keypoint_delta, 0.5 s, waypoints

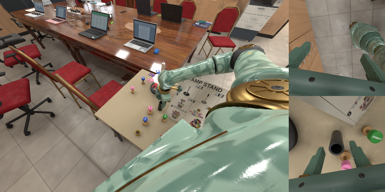R 109 555 371, 0 100 0, 23 0 -97, 54. L -476 110 -275, 0 100 0, 80 0 60, 110. Base. Head -37 53. Camera 1423, 0 80 61, 100 0 0

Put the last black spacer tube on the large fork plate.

R500519499500500501500500501 L500500500 B500500500
